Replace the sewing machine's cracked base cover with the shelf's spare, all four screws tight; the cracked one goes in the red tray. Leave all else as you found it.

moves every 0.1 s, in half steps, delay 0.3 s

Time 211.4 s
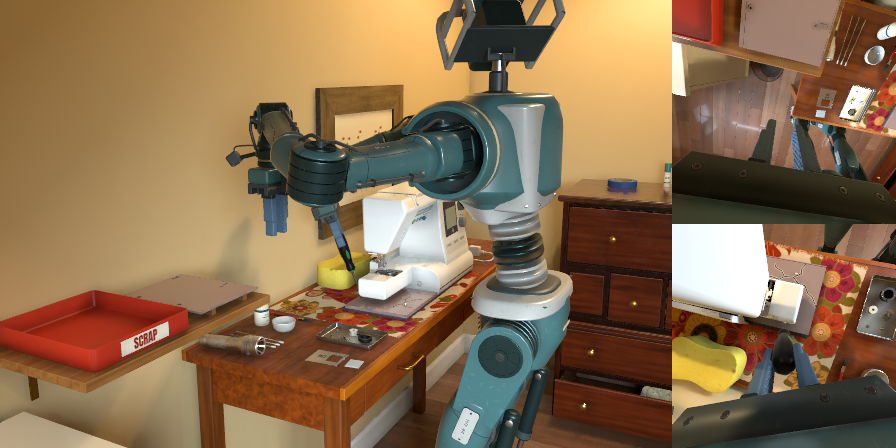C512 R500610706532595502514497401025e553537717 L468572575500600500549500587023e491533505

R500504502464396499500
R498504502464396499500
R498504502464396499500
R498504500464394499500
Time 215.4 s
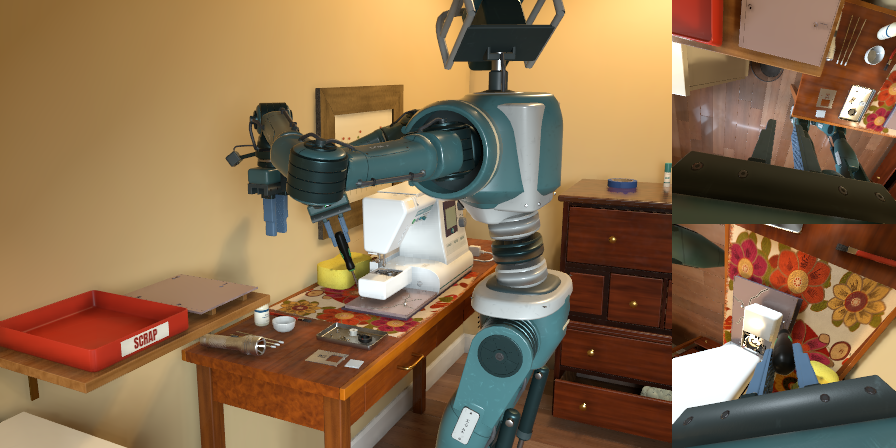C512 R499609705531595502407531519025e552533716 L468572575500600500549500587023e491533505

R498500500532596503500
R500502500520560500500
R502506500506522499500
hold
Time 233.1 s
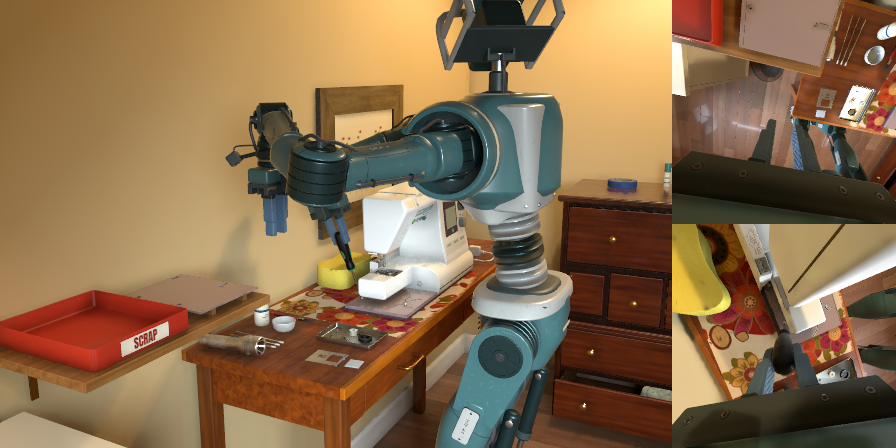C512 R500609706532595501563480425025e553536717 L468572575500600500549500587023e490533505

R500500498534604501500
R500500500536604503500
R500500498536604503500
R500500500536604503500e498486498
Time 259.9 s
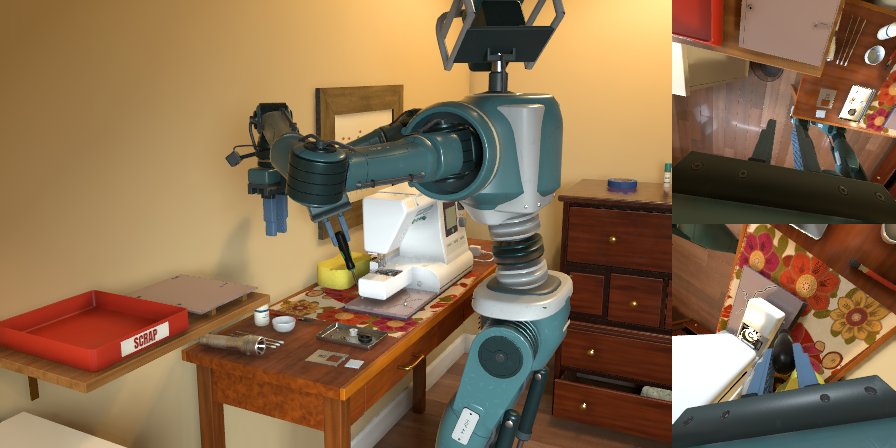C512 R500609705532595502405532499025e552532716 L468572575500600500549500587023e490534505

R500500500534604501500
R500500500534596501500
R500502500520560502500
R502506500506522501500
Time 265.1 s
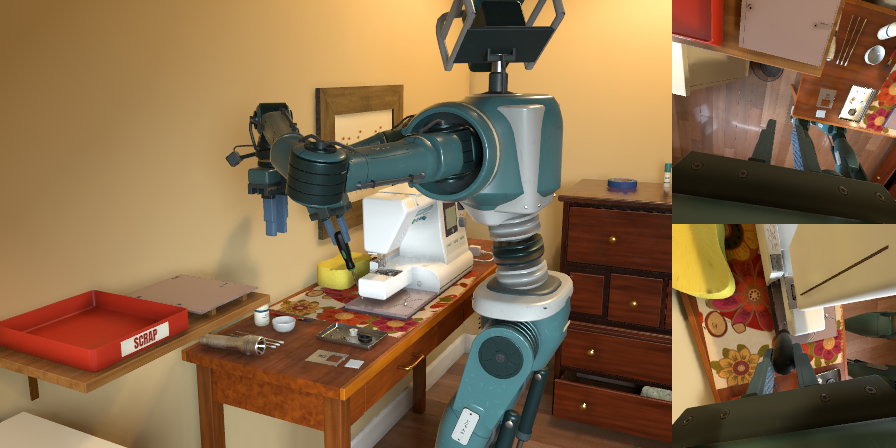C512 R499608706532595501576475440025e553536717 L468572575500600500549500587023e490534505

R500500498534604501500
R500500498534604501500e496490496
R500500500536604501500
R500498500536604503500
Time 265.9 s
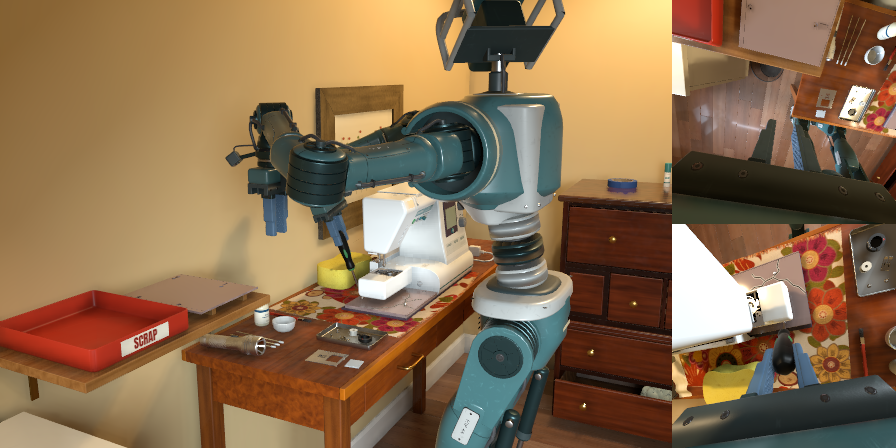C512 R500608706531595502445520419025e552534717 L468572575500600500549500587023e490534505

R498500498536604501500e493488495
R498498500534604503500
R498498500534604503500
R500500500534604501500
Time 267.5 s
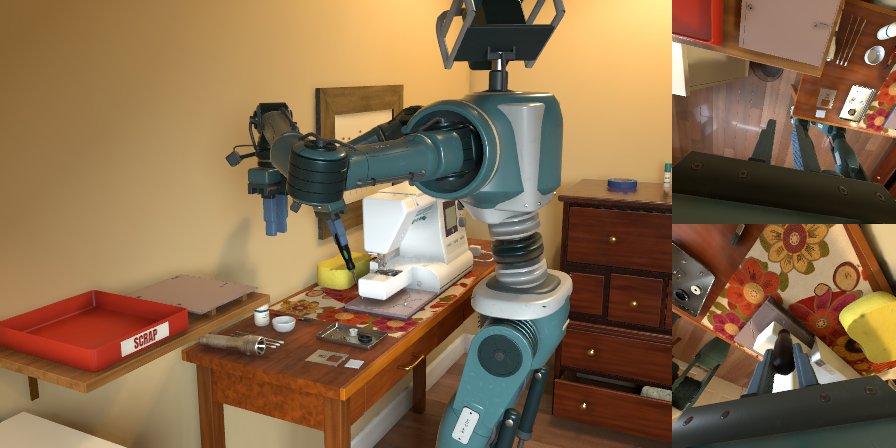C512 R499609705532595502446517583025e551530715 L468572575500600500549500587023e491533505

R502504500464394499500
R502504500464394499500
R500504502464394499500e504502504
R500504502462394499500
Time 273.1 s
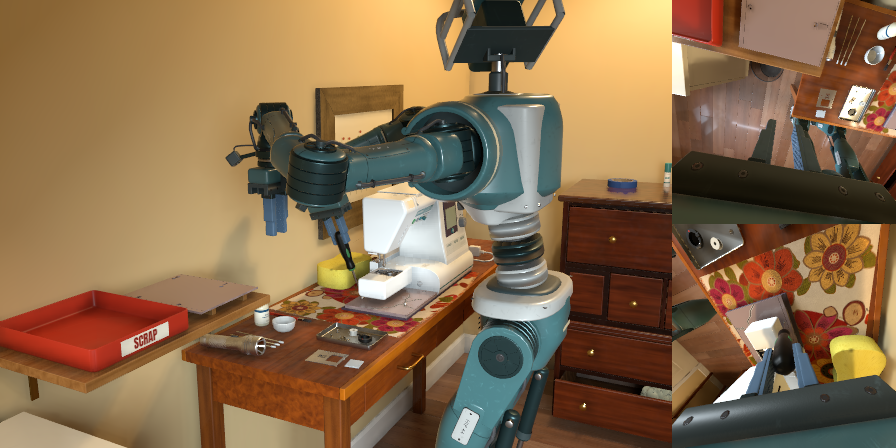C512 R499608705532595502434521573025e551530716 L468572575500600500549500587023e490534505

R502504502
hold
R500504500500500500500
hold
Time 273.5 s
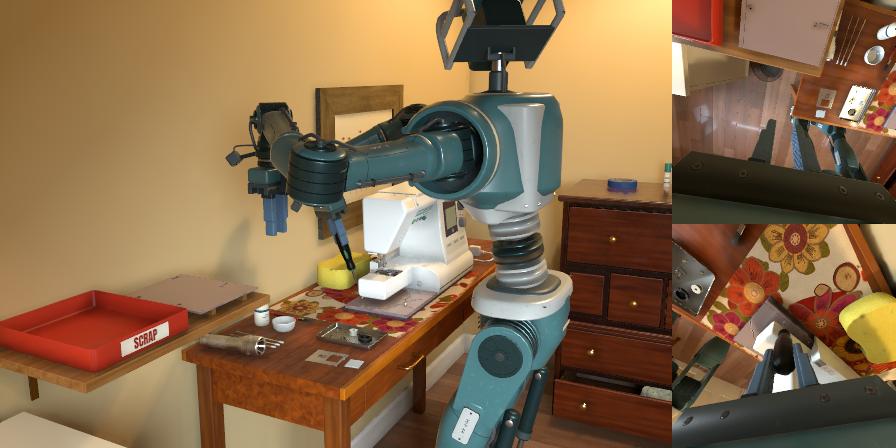C512 R500609705531595501457513589025e551529715 L468572575500600500549500587023e491533505

R502504500498492500500
R500504500486456499500
R500504500472416499500
R500504500466398499500
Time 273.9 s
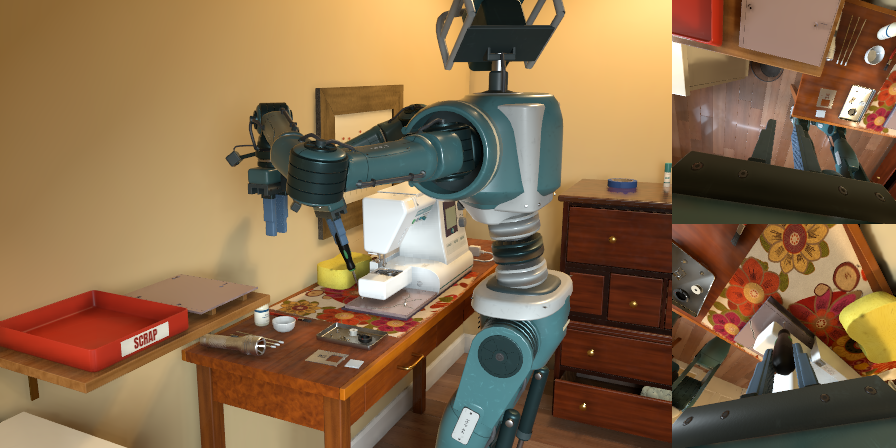C512 R500609705532595502455513588025e551529715 L468572575500600500549500587023e491533505

R500504500464396499500
R500504500464394499500
R502504500464394499500
R502504500464394499500
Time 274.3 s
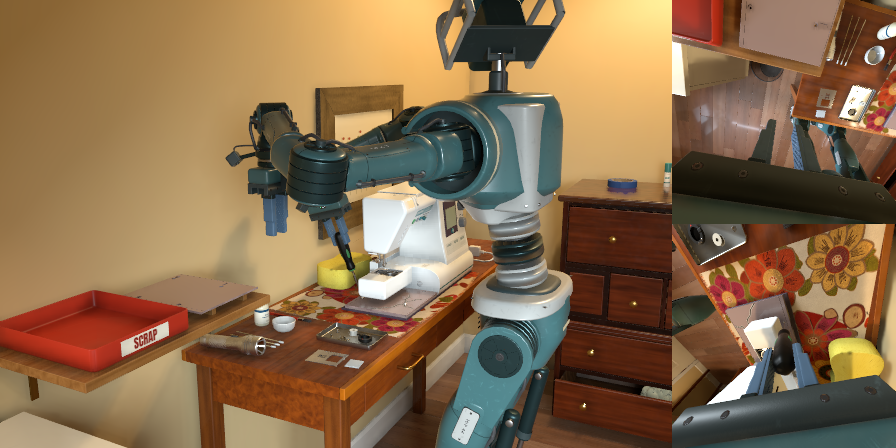C512 R499609705532595502411529536025e551531716 L468572575500600500549500587023e491533505

R502504502464394499500
R500504502464394499500
R500504502464394499500
R500504502464394499500
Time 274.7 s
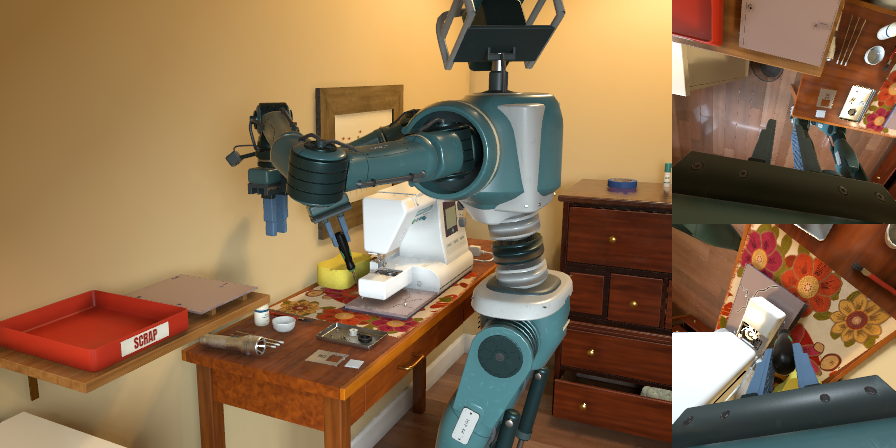C512 R500609705532595502416529455025e552533716 L468572575500600500549500587023e491533505

R500504502464396499500
R500504502464396499500
R500504502464394499500
R500504502464394499500e502498502
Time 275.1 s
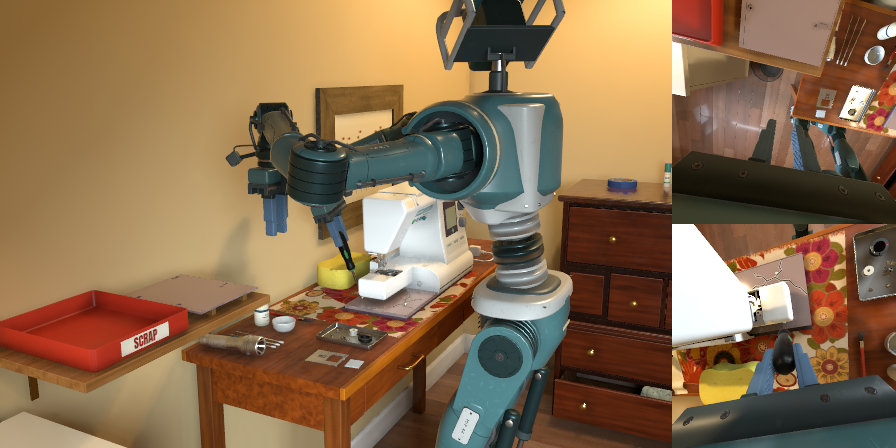C512 R500609705532595502466514407025e552534717 L468572575500600500549500587023e491533505

R500504502464396499500
R500504502464396499500
R498504502464394499500
R498504502464394499500
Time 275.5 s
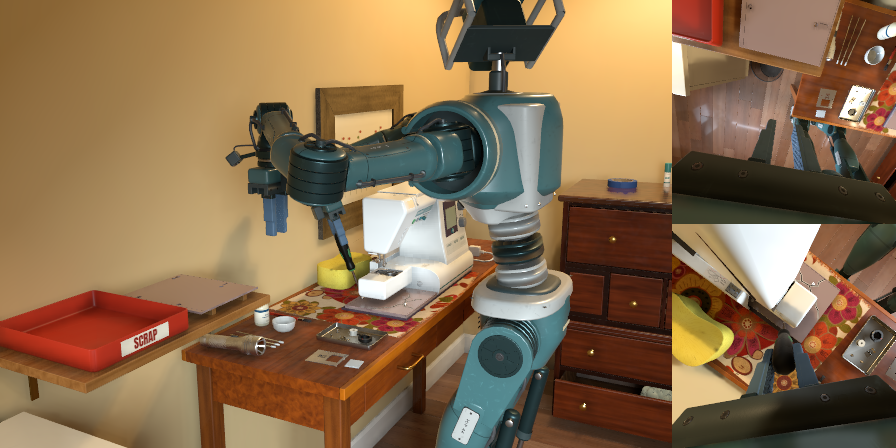C512 R500609706532595502551485415025e552535717 L468572575500600500549500587023e491533505

R498504502464396499500
R498504500464396499500
R498504500464396499500
R500504500464396501500
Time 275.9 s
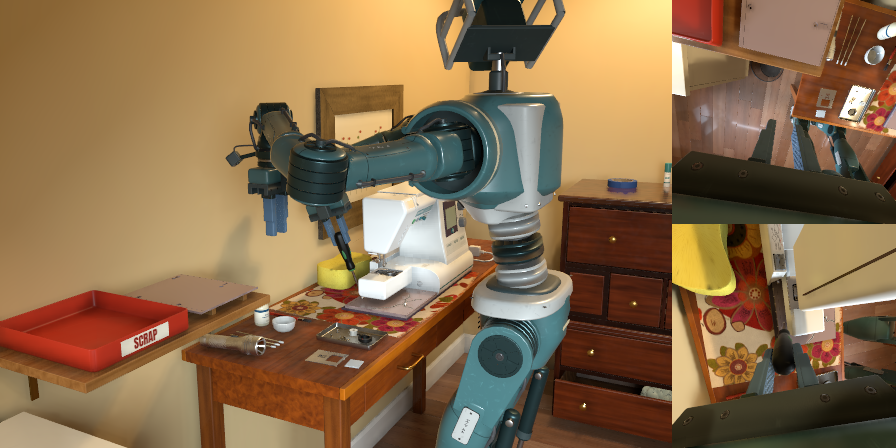C512 R499609706532595502593469482025e553537717 L468572575500600500549500587023e491533505

R500504500464396501500
R498504500464394499500
R498504500464394499500
R498504500464396499500
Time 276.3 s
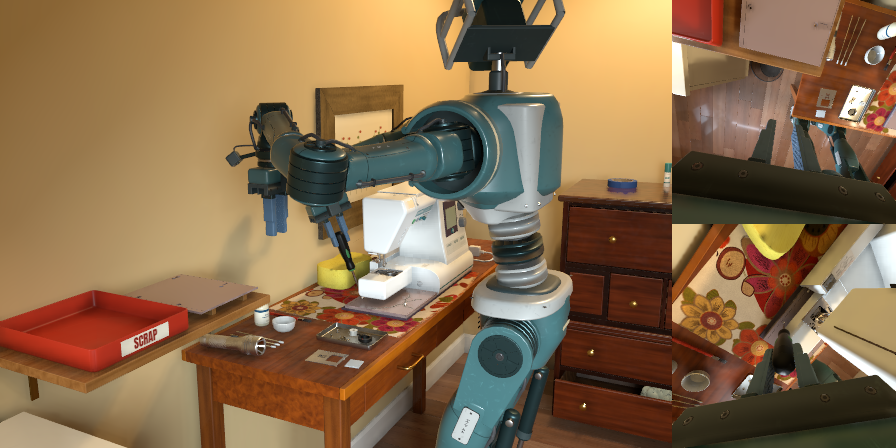C512 R499609706532595502576474560025e553538717 L468572575500600500549500587023e491533505

R500504500466404501500
R500500500480440502500
R498496500496484502500
R498496500514538501500
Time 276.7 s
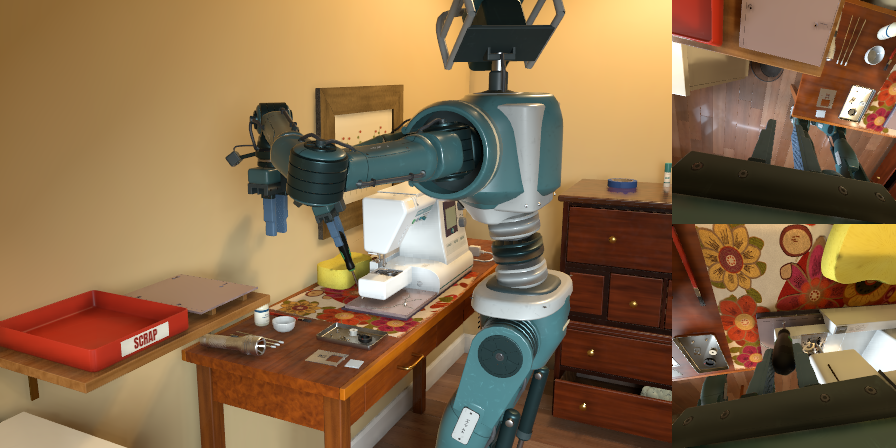C512 R499609706532595501511495599025e553539717 L468572575500600500549500587023e491533505

R498496500528582501500e496490498
R500498500534600503500
R500498502536604503500
R502500502536604503500
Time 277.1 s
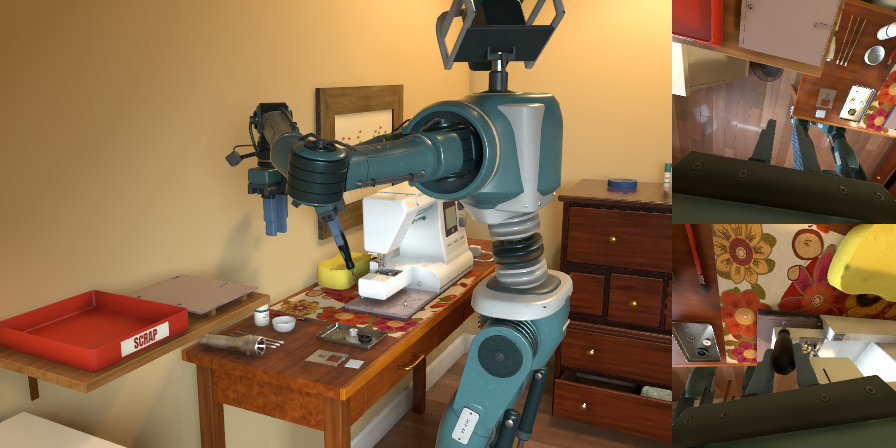C512 R499609706532595502523491597025e553539717 L468572575500600500549500587023e491533505

R502500500534604503500
R502500500534604503500
R502500500534604501500
R500500500534604501500
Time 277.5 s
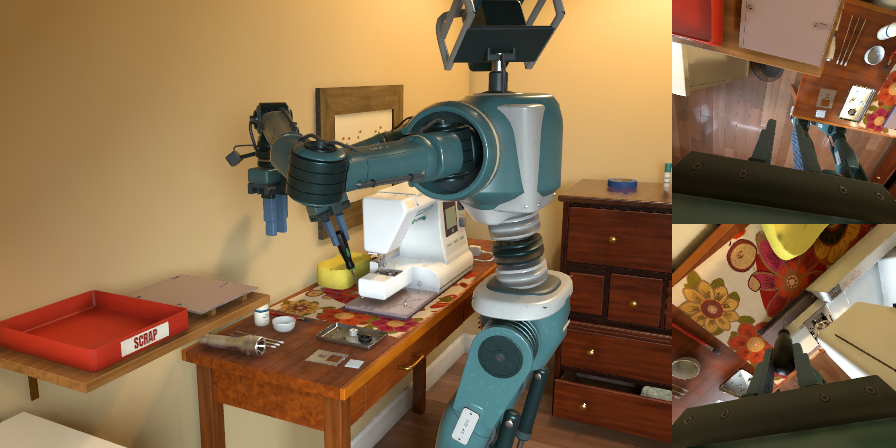C512 R499608706531595502587470538025e553537717 L468572575500600500549500587023e490533505

R500500500536604501500e500490498
R502498500536604503500
R500498498536604503500
R502500500534604503500
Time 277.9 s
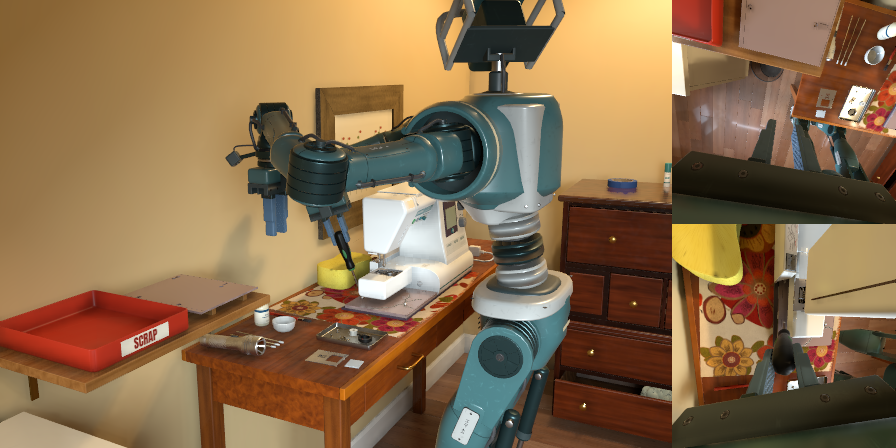C512 R499609706532595502586472458025e553536717 L468572575500600500549500587023e490533505

R500500500534604503500
R500498500536604503500
R500498498536604501500e496488496
R500500498536604501500
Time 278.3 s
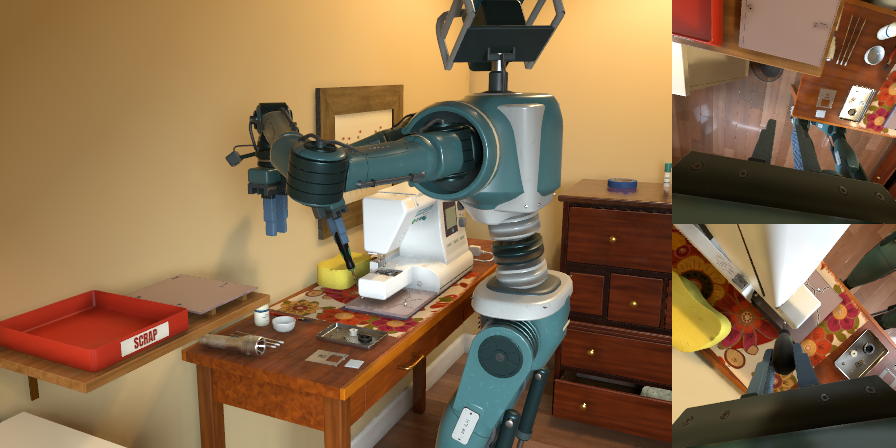C512 R500608706531595501529492405025e553535717 L468572575500600500549500587023e490533505

R500500498536604503500
R500500500536604503500
R500500500534604503500
R500500498534604503500
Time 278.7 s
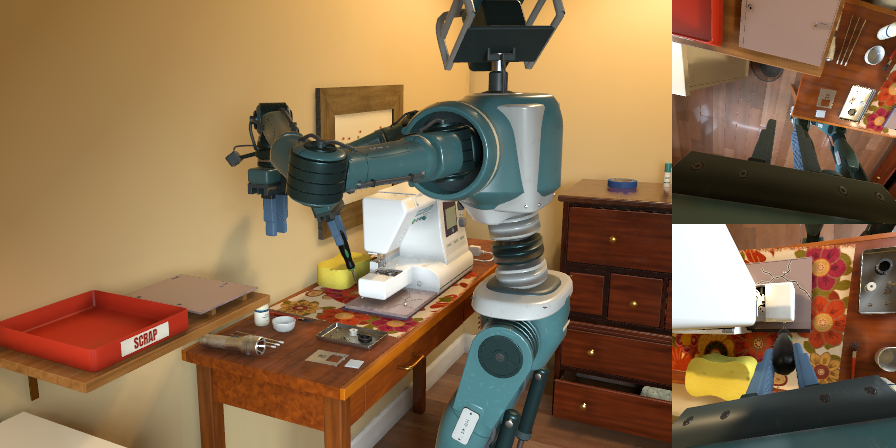C512 R500608705531595502453517413025e552533717 L468572575500600500549500587023e490533505

R500500498534604501500
R498500500534604501500
R498498500536604503500e495486494
R500498500536604503500
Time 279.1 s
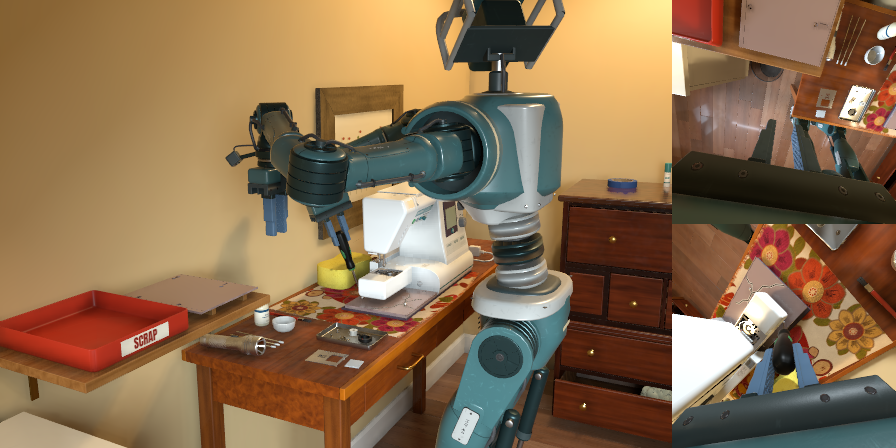C512 R500608705532595502408531478025e552532717 L468572575500600500549500587023e490533505

R500500500534604501500
R498500500534604501500
R498500500534598501500
R502504500522562502500
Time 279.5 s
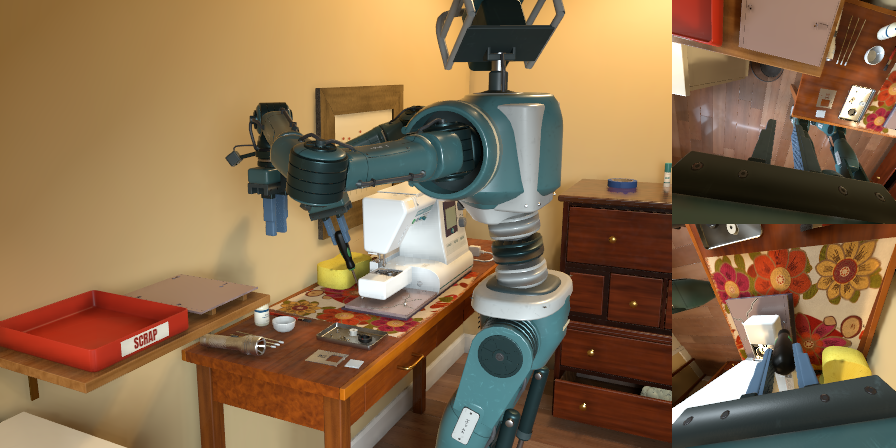C512 R500608705532595502422525557025e551530716 L468572575500600500549500587023e491533505

R504506502
R502504502
hold
R500504500500500500500
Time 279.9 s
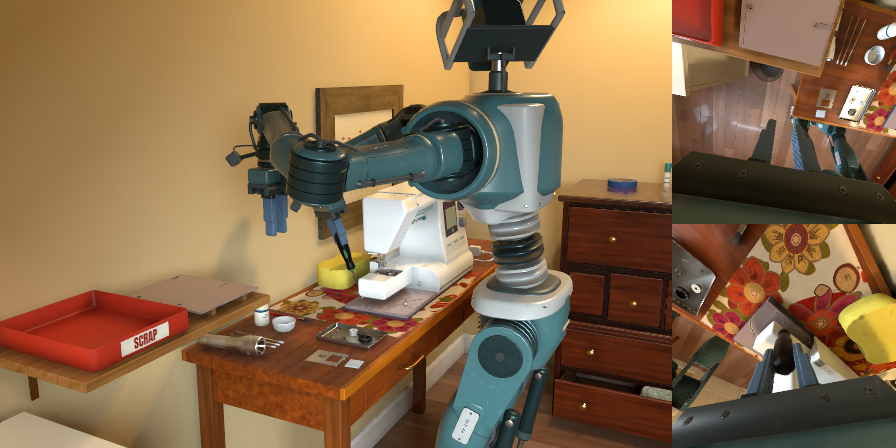C512 R500609705531595502457512589025e551529715 L468572575500600500549500587023e491533505

hold
R502504500498492500500
R500504500484456499500
R500504500472418499500
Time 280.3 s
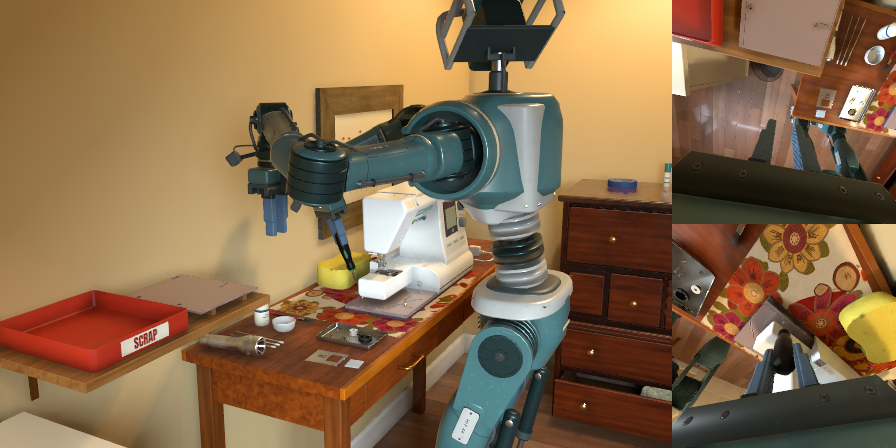C512 R499609705532595502457513589025e551529715 L468572575500600500549500587023e491533505

R500504500466400499500
R500504500464394499500
R500504500464394499500
R502504500464394499500
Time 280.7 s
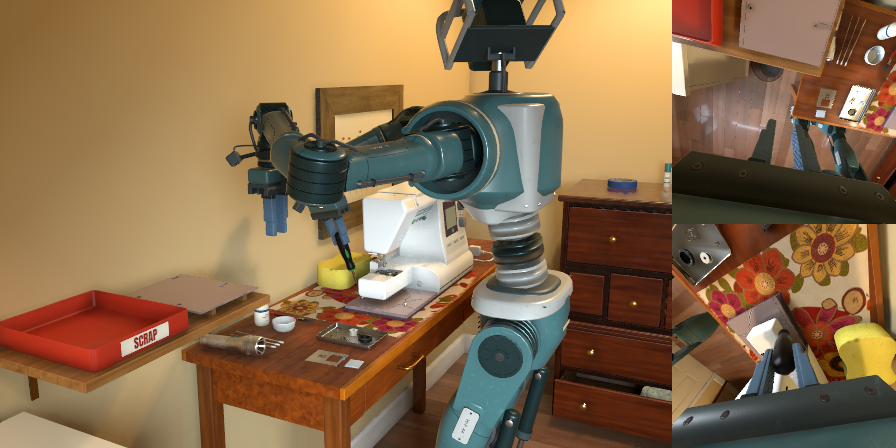C512 R499609705532595502420526554025e551531716 L468572575500600500549500587023e491533505

R502504500464394499500
R502504500464394499500e504500504
R500504502464394499500
R500504502464394499500
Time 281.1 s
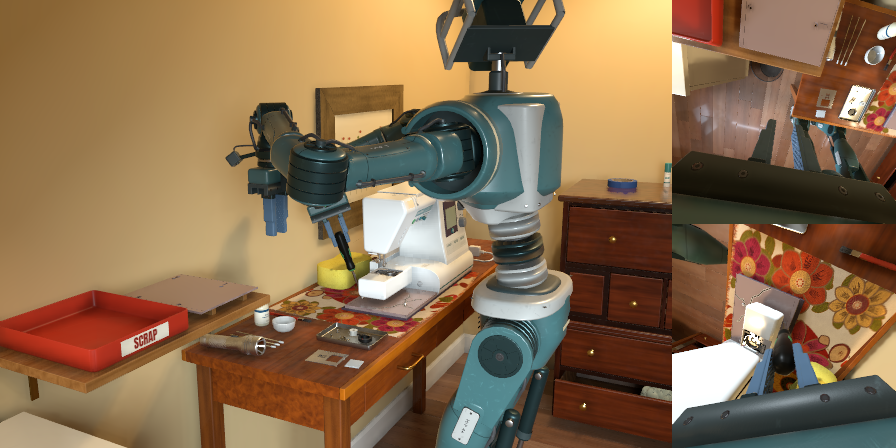C512 R500609705532595502407532484025e552532716 L468572575500600500549500587023e491533505

R500504502464394499500
R500504502464394499500
R500504502464396499500
R500504502464396499500
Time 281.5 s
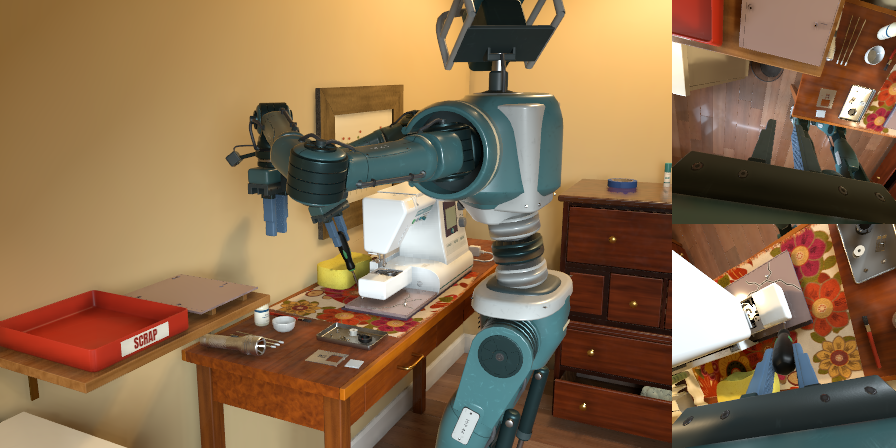C512 R500609705532595502457516411025e552534716 L468572575500600500549500587023e491533505

R500504502464394499500
R500504502464394499500
R500504502464394499500
R498504502464396499500
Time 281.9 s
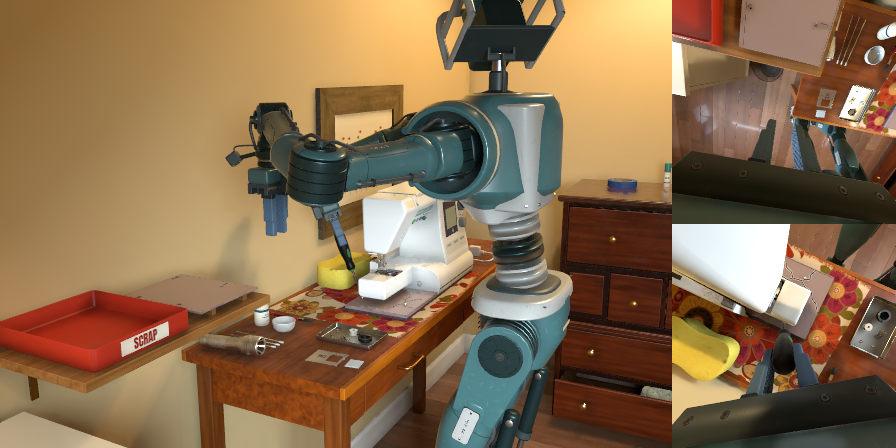C512 R500609706532595502533491406025e552535717 L468572575500600500549500587023e491533505

R498504502464396499500
R498504500464394499500
R498504500464394499500
R498504500464396499500
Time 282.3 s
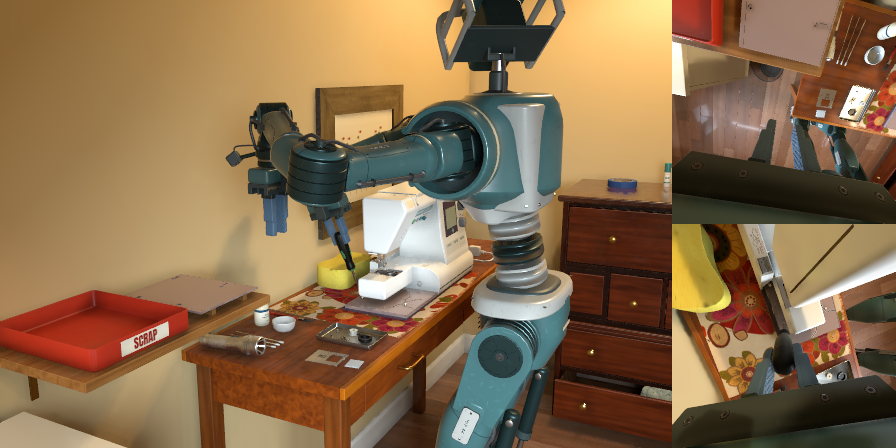C512 R499609706532595502588471461025e553537717 L468572575500600500549500587023e491533505

R500504500464396499500
R500504500464394499500e502500502
R500504500464394499500
R498504500464396499500
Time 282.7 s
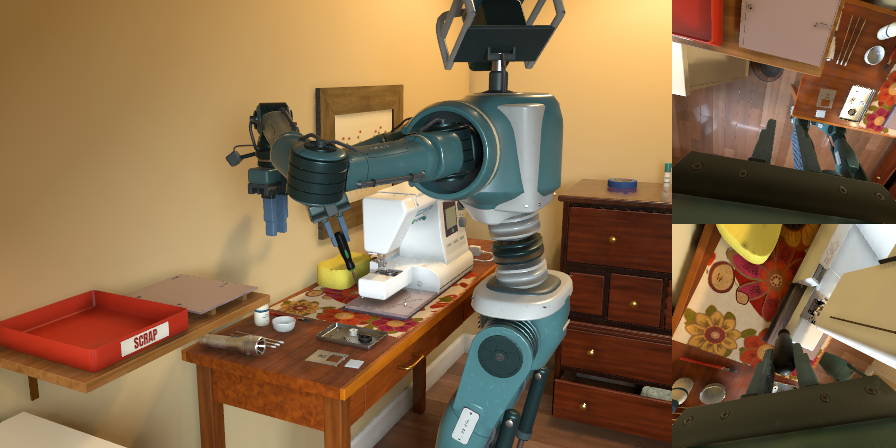C512 R499609706532595502586470542025e553538717 L468572575500600500549500587023e491533505

R498504500464396499500
R500504500466402501500
R500500500480438502500
R498496500496486500500
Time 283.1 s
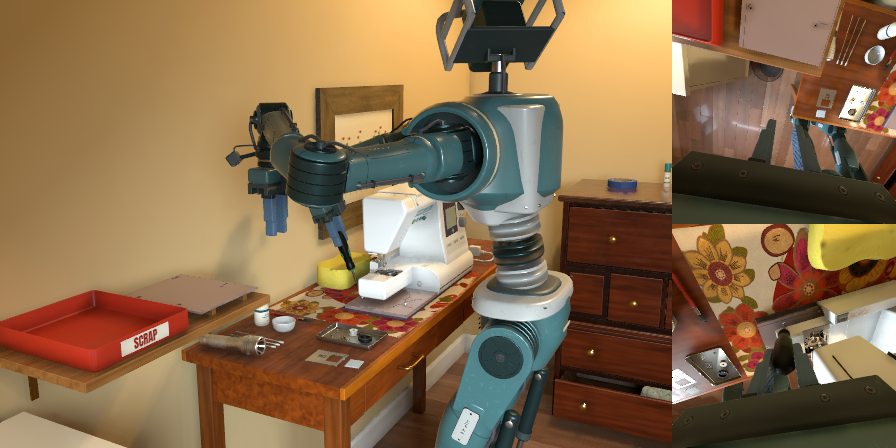C512 R499609706532595501537486592025e553538717 L468572575500600500549500587023e490534505

R498496500514540501500
R500496500528582503500
R500498502534600503500e498490500
R500500502534604503500
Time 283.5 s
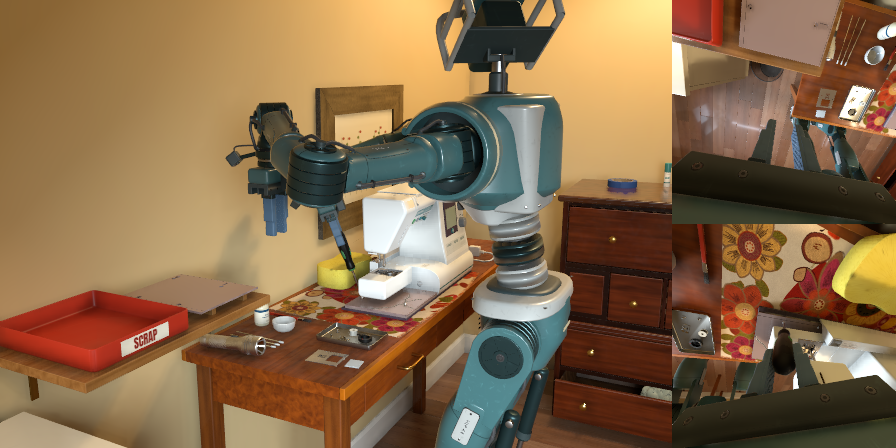C512 R499609706532595502515493599025e553539717 L468572575500600500549500587023e490534505

R500500500534604503500
R502500500534604501500
R502500500534604501500
R502498500536604501500
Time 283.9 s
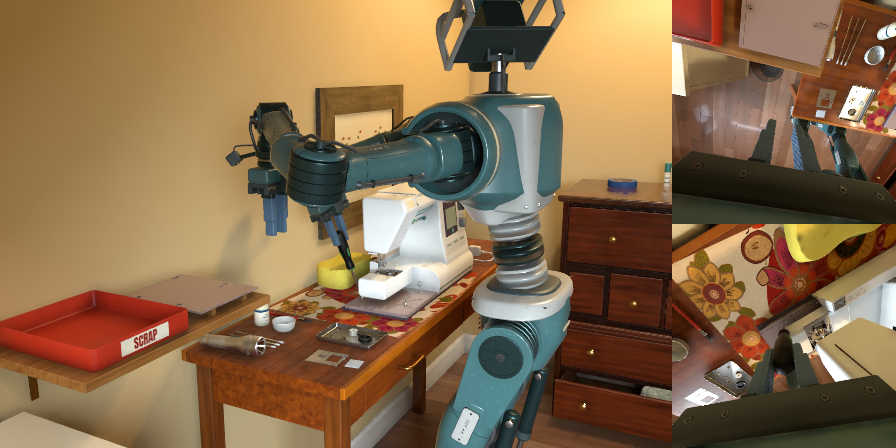C512 R499608706531595502578473556025e553537717 L468572575500600500549500587023e490534505

R502498500536604501500
R500500500534604503500
R500500500534604503500
R502498500536604503500e498490500
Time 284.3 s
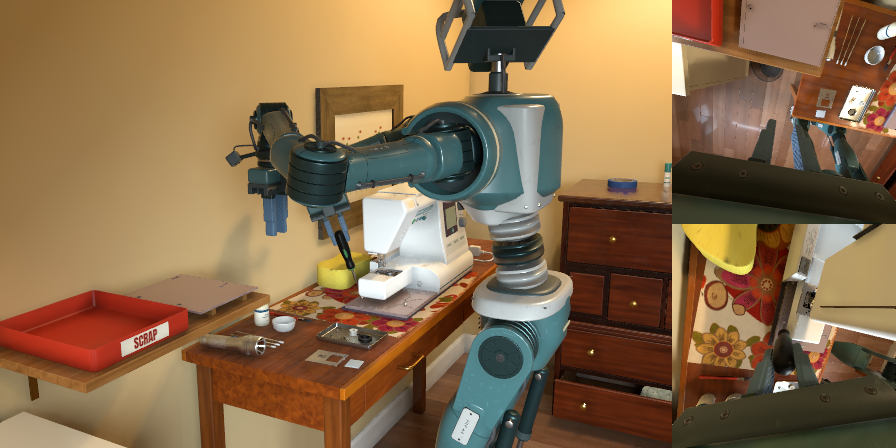C512 R499608706532595502594469487025e553537717 L468572575500600500549500587023e490534505

R500498498536604503500
R500500498536604501500
R500500498534604501500
R500500500534604503500
